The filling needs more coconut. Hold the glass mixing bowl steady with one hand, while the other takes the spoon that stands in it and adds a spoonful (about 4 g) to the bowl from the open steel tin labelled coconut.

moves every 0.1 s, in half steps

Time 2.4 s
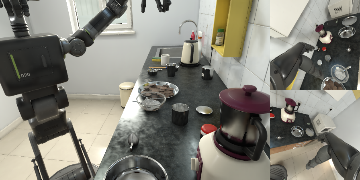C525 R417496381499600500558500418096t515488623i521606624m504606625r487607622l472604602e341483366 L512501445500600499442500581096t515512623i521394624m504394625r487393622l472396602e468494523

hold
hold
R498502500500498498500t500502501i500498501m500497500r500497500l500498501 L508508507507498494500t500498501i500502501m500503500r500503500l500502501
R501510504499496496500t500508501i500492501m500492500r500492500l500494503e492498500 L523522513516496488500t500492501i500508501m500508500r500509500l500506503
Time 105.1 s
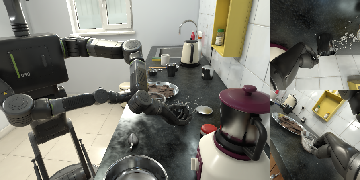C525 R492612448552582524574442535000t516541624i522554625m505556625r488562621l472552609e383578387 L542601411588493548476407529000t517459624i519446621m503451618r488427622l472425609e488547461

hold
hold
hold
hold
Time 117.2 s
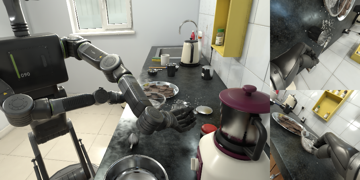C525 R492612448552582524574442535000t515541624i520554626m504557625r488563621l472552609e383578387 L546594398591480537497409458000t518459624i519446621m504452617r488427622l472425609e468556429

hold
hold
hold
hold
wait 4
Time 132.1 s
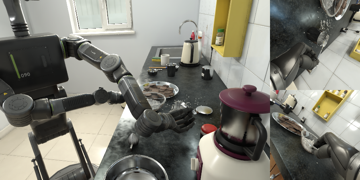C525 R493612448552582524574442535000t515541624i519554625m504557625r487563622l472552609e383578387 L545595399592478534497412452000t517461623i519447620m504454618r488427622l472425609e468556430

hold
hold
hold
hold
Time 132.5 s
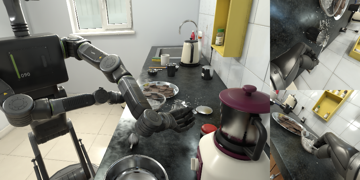C525 R493612448552582524574442535000t515541624i519554625m504557625r487563622l472552609e383578387 L545595399592478533496413451000t517460623i519447620m504454618r488427622l472425609e468556429

hold
L496496501
hold
hold
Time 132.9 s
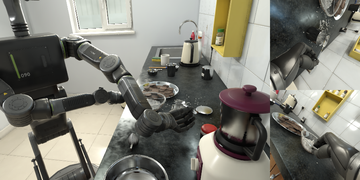C525 R493612448552582524574442535000t515541624i519554625m504557625r487563622l472552609e383578387 L545595399592478533496413451000t517460623i519447620m504454618r488427622l472425609e467556429

Ri501487494r500498499l501500500
hold
hold
Rt501517493i499488495
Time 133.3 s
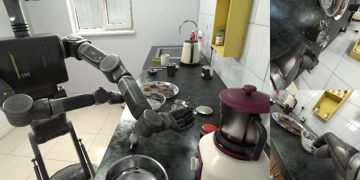C525 R493612448552582524574442535000t516541624i522555625m504557625r487563621l473552609e383578387 L545595399592478533496413451000t517460623i519447620m504454617r488427622l472425609e467556429

hold
hold
Ri498489496
hold
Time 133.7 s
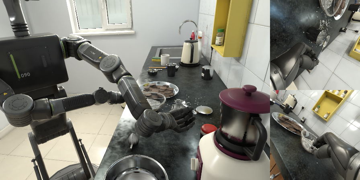C525 R493612448552582524574442535000t516541624i523555625m504557625r487563621l473552609e383578387 L545595399592478533496413451000t517460623i519447620m504454617r488427622l472425609e467556429

hold
hold
hold
hold
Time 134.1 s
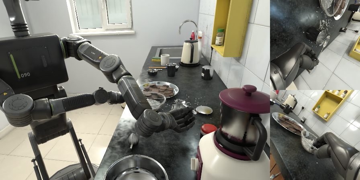C525 R492612448552582524574442535000t516541624i522555626m504557625r487563621l473552609e383578387 L545595399592478533496413451000t517460623i519447620m504454617r488427622l472425609e467556429

Ri498488495
hold
hold
Rt501518493i499486494
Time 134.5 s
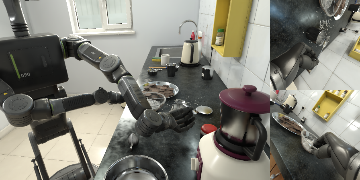C525 R492612449552582524574442535000t515541624i521555626m504557625r487563621l473552609e383578387 L545595399592478533496413451000t516460623i519447620m504454617r488427622l472425609e467556429

hold
hold
hold
hold
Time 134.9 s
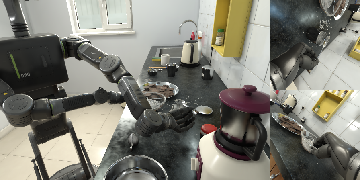C525 R492612448552582524574442535000t515541624i522555626m504557625r487563621l473552609e383578387 L545595399592478533496413451000t516460623i519447620m504454617r488427622l472425609e467556429

hold
hold
hold
hold
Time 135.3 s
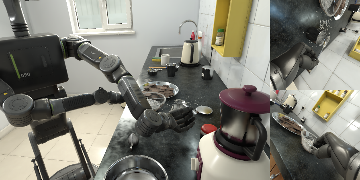C525 R492612448552582524574442535000t515541624i522555626m504557625r487563621l473552609e383578387 L545595399592478533496413451000t516460623i519447620m504454617r488427622l472425609e467556429

hold
hold
hold
hold
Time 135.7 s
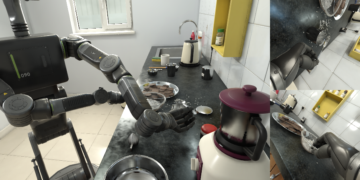C525 R492612448552582524574442535000t515541624i522555626m504557625r487563621l473552609e383578387 L545595399592478533496413451000t516460623i519447620m504454617r488427622l472425609e467556429

hold
L497492503500502502500
L493486506501504506500
L490478512500504508500
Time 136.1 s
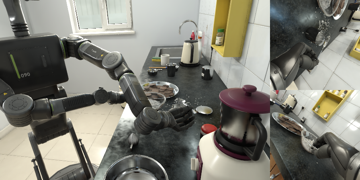C525 R492612448552582524574442535000t515541624i522555626m504557625r487563621l473552609e383578387 L545594399592479532497413451000t516460623i519447620m504454617r488427622l472425609e470554431

L485474518500506510500
L482470522501504512500
L477472527501502512500
L470478533498500509500
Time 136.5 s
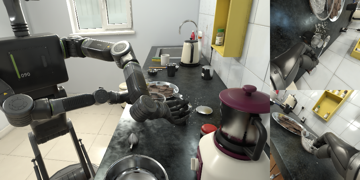C525 R492612448552582524574442535000t515541624i522555626m504557625r487563621l473552609e383578387 L542589403595487529503413451000t516460623i519447620m504454617r488427622l472425609e479544441

L467482538497498507500
L466484542499494504500e522474536
L464488543499492504500
L465492545497492505500
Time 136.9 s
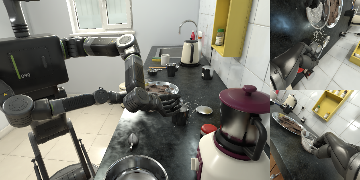C525 R492612448552582524574442535000t515541624i522555626m504557625r487563621l473552609e383579387 L534587412595492532509412453000t516460623i519447620m504454617r488427622l472425609e484539450

L469492544495490505500
L469496546495488505500
L469498546495488505500
L475500544491486504500e513488532
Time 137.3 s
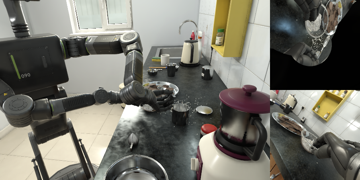C525 R492612448552582524574442535000t515541624i522555626m504557625r487563621l473552609e383578387 L528587422592498539516411457000t516460623i519447620m504454617r488427622l472425609e488537458

L478502542487484505500e508482529
L484504538482484504500e509484533
L489508533478486503500
L498508527472488502500
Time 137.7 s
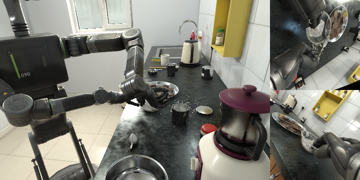C525 R492612448552582524574442535000t515541624i522555626m504557625r487563621l473552609e383578387 L525589430587506548522406472000t516460623i519447620m504454617r488427622l472425609e490534465

L502508520466490503500
L504508518464492502500
L505506515463494498500
L503502516462496494500
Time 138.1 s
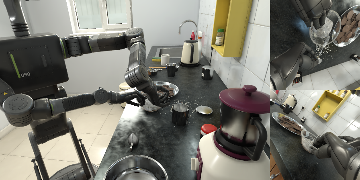C525 R492612448552582524574442535000t515541624i522555626m504557625r487563621l473552609e383578387 L526591433585518550523403496000t516460623i519447620m504454618r488427622l472425609e492534477

L500498516461498492500
L496492519461502492500
L492488520463506490500
L486486521467508489500
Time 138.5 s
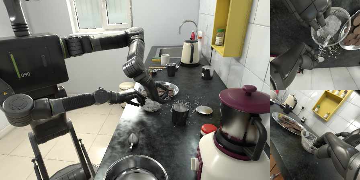C525 R492612448552582524574442535000t515541624i522555626m504557625r487563621l473552609e383578387 L526591437587526541517405525000t517460623i519447620m504454618r488427622l472425609e492534492

L484486520469510488500
L487486515476508491500
L490490508484506493500
L493494504
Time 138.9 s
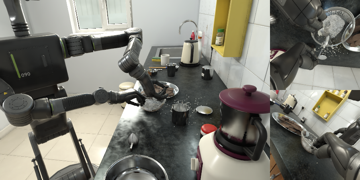C525 R492612449552582524574442535000t515541624i522555626m504557625r487563621l473552609e383578387 L524589440591527532513409539000t517460623i519447620m504454618r488427622l472425609e490536504

L496496501
hold
hold
hold
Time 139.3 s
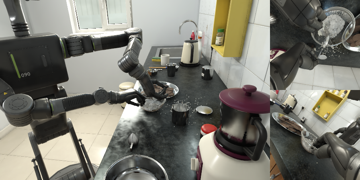C525 R492612449552582524574442535000t515541624i522555626m504557625r487563621l473552609e383578387 L524589440591527533513409539000t517460623i519447620m504453618r488427622l472425609e490536505

hold
Lt500474487
Rt501510496i499492497m500498499
Rt500501500i500499500m500499500r500499500
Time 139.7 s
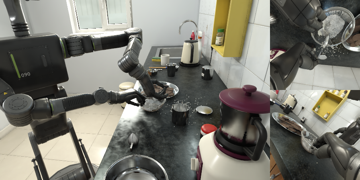C525 R492612449552582524574442535000t515541624i522555626m504557625r487563621l473552609e383578387 L524589440591527533513409539000t518460623i519447620m504454618r488427622l472425609e490536505

Rt500499500i500501500m500501500r500501500l500501500 Lt498474487
Rt500499500i500502500m500502500r500502500l500502500
Rt500498500i500502500m500503500r500503500 Lt496473486m501508494
Rt500498500i500502500m500503500r500503500l500502500
Rt500490500i500508500m500508500r500508500l500511501
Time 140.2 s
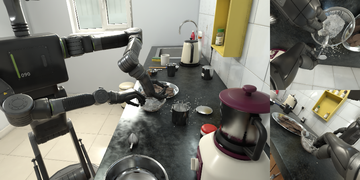C525 R492612448552582524574442535006t515538624i522558626m504560625r487566621l473553608e383578387 L524589440591527533513409539000t518460623i519447620m505453618r488427622l472425609e490536505

Rt500486500i499513499m500512500r500511500l501521500
Rt500482500i499516499m500516500r500515500l501525500
Rm500510500l501514500
Ri500506500m500504500r501505500l500507500
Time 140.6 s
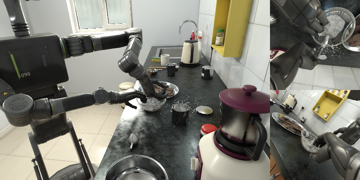C525 R493612449552582524574442535035t515523624i521572625m504574625r487579621l473575609e383578387 L524589440591527533513409539000t518460623i519447620m505453618r488427622l472425609e490536505

Rr501499500l499501500
Rr500497500
Rr500496500
Rr500496500
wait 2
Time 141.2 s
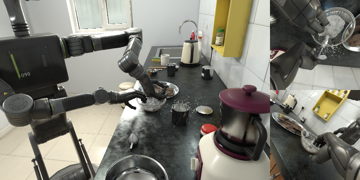C525 R492612448552582524574442535042t515518624i521575625m504575625r488576621l472578609e383578387 L524589440591527533513409539000t518460623i519447620m505453618r488427622l472425609e490536505

hold
R496494499
R491488498
R487482495
R482474494
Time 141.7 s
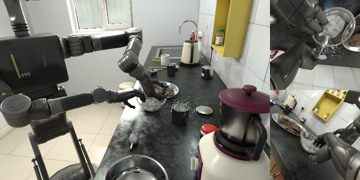C525 R491610448552582524574442535042t515518624i521575625m504575625r488576621l472578609e382578385 L524589440591527533513409539000t518460623i519447620m505453618r488427622l472425609e490536505

R477468491
R475466489504500501500
R471470482511502502500 L496498499500502500500
R465476473519506504500 L493500495504506499500
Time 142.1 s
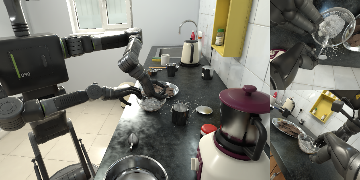C525 R486604445552581528575441531042t515518624i521575625m504575625r488576621l472578609e379577379 L524589439591527532513409539000t518460623i519447620m505453618r488427622l472425609e490536505

R458482466528508506500 L490504490508514500500
R456484460534508505500 L484508483513522501500
R456484458538508506500 L479510478515528503500
R456484458538510506500 L474512477517532504500
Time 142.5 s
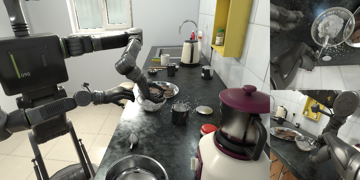C525 R477600437551574544579440511042t515518624i521575625m504575625r488576621l472578609e368583372 L521591435595526518520406527000t518460623i519447620m505453618r488427622l472425609e491536503

R456486460538510506500 L471512480517534502500
R456490460538510506500 L468510486515534501500
R460492460538508506500 L465508491512534499500
R467494460538508506500 L462508494507536496500
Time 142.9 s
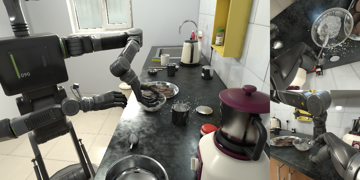C525 R469598429551562559582443489042t515518624i521575625m504575625r488576621l472578609e356590368 L515594431597525497525404512000t518460623i519447620m505453618r488427622l472425609e491537503

R471498461536510506500 L460508496505536495500
R473504463538510506500 L459508501505538495500
R475504462538510506500 L460508505507538494500
R475504460536510506500 L460508505507536494500
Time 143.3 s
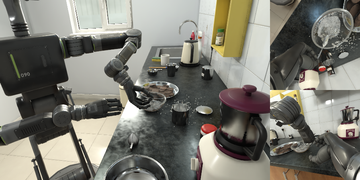C525 R464598421553547571583454468042t515518624i521575625m504575625r488576621l472578609e347594367 L507596430593522471523403501000t518460623i519447620m505453618r488427622l472425609e489539509

R475504462536508506500 L462510504505536497500
R475504462538508506500 L462512506503538497500
R475504460538510506500 L463516510503536497500
R473504463538510506500 L466516512501534496500
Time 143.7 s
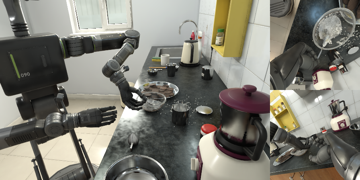C525 R460599413556529577582469452042t515518624i521575625m504575625r488576621l472578609e339596366 L499599431583521449520402493000t518460623i519447620m505453618r488427622l472425609e486540518

R473506463538510506500 L472516510502528498500
R475506462538510506500 L482514512502520498500
R475504462536510506500 L492512510500512500500
R476504464536508506500 L496512511500506500500
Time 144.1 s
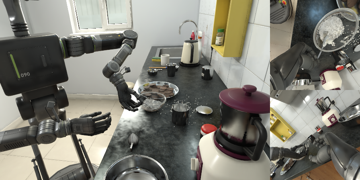C525 R455599406561513579579485441042t515518624i521575625m504575625r488576621l472578609e331599366 L495602433576520439518402490000t518460623i519447620m505453618r488427622l472425609e483542525

R479504468532508505500 L500510510500504500500
R484502475524506505500 L498510511500504500500
R489502486515504503500 L500508510500504500500
R494498493508502500500 L499506506
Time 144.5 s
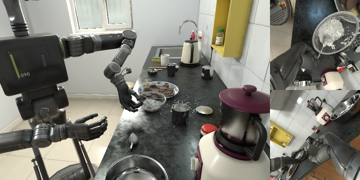C525 R452600401564500577577500436042t515518624i521575625m504575625r488576621l472578609e326599366 L496605435574520436518402490000t518460623i519447620m505453618r488427622l472425609e481542528

hold
L498500500
hold
hold
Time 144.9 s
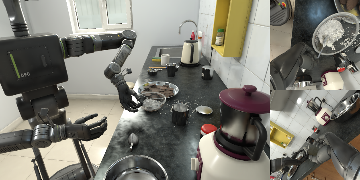C525 R452600401564500577577500436042t515518624i521575625m504575625r488576621l472578609e326600366 L496605435574520436518402489000t518460623i519447620m505453618r488427622l472425609e480542529

hold
hold
L500498498
R500500498 L501498496
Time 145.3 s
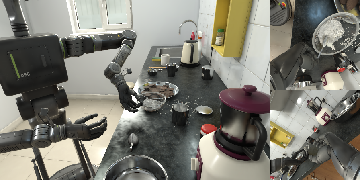C525 R452600401564500577577500436042t515518624i521575625m504575625r488576621l472578609e326600366 L496605435574520436518402489000t518460623i519447620m505453618r488427622l472425609e480542529

hold
hold
hold
hold
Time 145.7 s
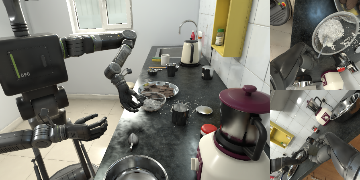C525 R452600401564500577577500436042t515518624i521575625m504575625r488576621l472578609e326599366 L496605435574520436518402489000t518460623i519447620m505453618r488427622l472425609e480542529

hold
hold
hold
hold
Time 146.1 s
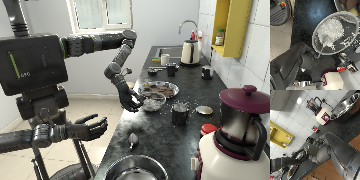C525 R452600401564500577577500436042t515518624i521575625m504575625r488576621l472578609e326599366 L496605435574520436518402490000t518460623i519447620m505453618r488427622l472425609e480542529

hold
hold
hold
hold
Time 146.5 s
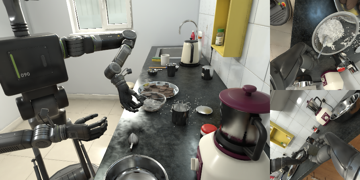C525 R452600401564500577577500436042t515518624i521575625m504575625r488576621l472578609e326599366 L496605435574520436518402490000t518460623i519447620m505453618r488427622l472425609e481542529

hold
Lt500484493i500506497m500506496
L498500498t500497499i500501499m500501499
Lt500501500i500499500m500499500r500499500l500499500
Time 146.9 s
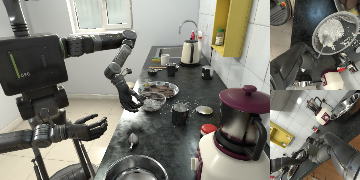C525 R452600401564500577577500436042t515518624i521575625m504575625r488576621l472578609e326599366 L496605435574520436518402490000t518461623i519446620m504452618r488427622l472425609e481542528

Lt499502500i500498500m500498500r500498500l500498500
Lt499502500i500498501m500497501r500497500l500497500
Lt499502500i500498501m500497501r500497500l500497500
Lt499511500i500489502m500488503r500493500l500494500
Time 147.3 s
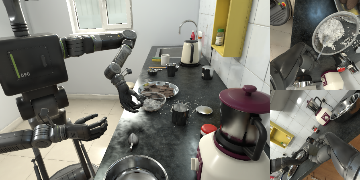C525 R452600401564500577577500436042t515518624i521575625m504575625r488576621l472578609e326599366 L496605435574520436518402490003t517464623i519443621m504449619r488424622l472422610e481542528

Lt498516501i501480504m500482505r500488500l500488499
Lt498521501i501475504m500478505r500485500l501487498
Lt499521501i502475503m500477504r500484500l501486497
Lt499520500i501480500m500478502r500482500l500487495
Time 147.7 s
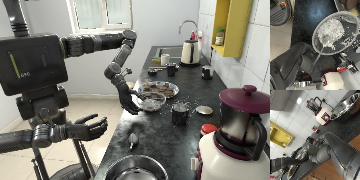C525 R452600401564500577577500436042t515518624i521575625m504575625r488576621l472578609e326599366 L496605435574520436518402490054t515487625i520414626m504423625r488406622l473406607e481542528

Lt500519500i501481500m500480502r500484500l500490496
Lt500519499i500486499m500478500l499492496
Lm500484500
Li500495498
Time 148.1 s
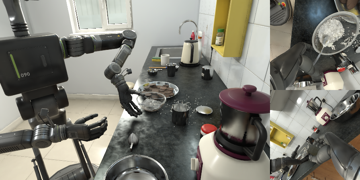C525 R452600401564500577577500436042t515518624i521575625m504575625r488576621l472578609e326599366 L496605435574520436518402490093t515507624i520398625m504400626r488393622l472396603e481542528

Li501497500
Li501499500
Li500501501
hold
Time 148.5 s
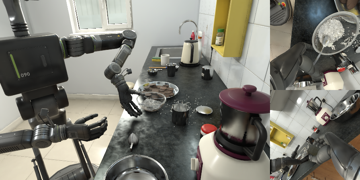C525 R452600401564500577577500436042t515518624i521575625m504575625r488576621l472578609e326599366 L496605435574520436518402490096t515509624i521396625m504397625r488393622l472396602e481542528

Lr500501500
Lr500503500l500501500
Ll500502501
hold
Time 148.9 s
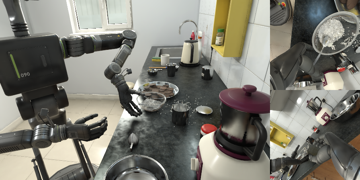C525 R452600401564500577577500436042t515518624i521575625m504575625r488576621l472578609e326599366 L496605435574520436518402490096t515509624i521397625m504397625r488396622l472399604e481542528

L500500498
hold
L498500500
L495498497
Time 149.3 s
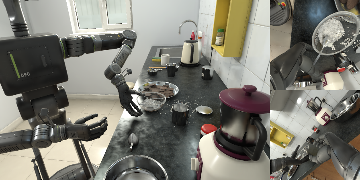C525 R452600401564500577577500436042t515518624i521575625m504575625r488576621l472578609e326599366 L496606435574520436518402490096t515509624i521397625m504397625r488396622l472400605e481542528

L492496492500494500500
L487490480500486500500
L481484469500476500500e540494420
L477480462500470500500e542490394
